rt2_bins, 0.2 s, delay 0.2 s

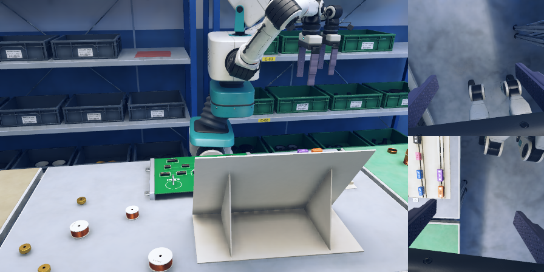R 307 -213 1108, 0 0 -100, 0 100 0, 128. L 502 82 1077, 0 0 -100, 0 -100 0, 128. Base. Camera -138 -1506 1423, 3 92 -40, 100 -4 0

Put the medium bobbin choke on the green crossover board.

0 128 128 128 128 128 128 0 128 128 128 128 128 128 0 81 128 128
